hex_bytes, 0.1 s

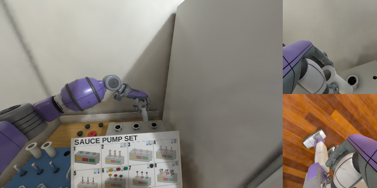R 188 864 -242, -28 51 82, -23 79 -57, 30, tips 15 25 124, 21 69 125, 4 69 126, -12 70 122. L 10 307 427, 20 98 8, -91 22 -36, 21, tips 15 -28 124, 24 -64 125, 6 -64 125, -10 -42 56. Base. Camera 1354, 0 45 89, 100 0 0

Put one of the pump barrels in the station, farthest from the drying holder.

800800800800800800B1080080080080080080080080080080080080082A76C87A815809823EE5800800800800800800800800800800800800800800800
